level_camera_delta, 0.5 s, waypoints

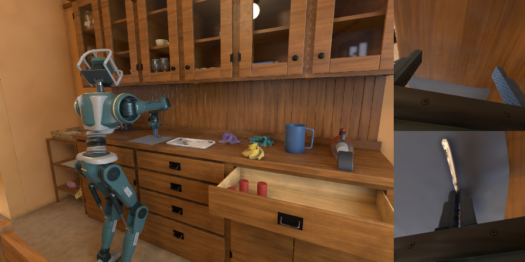R -364 391 1798, 0 100 0, 52 0 85, 5. L -633 295 1885, 1 100 0, 54 -1 84, 110. Base. Camera 599, -1 20 98, 100 3 0

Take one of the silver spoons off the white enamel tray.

R500506500500501500500 B500500500
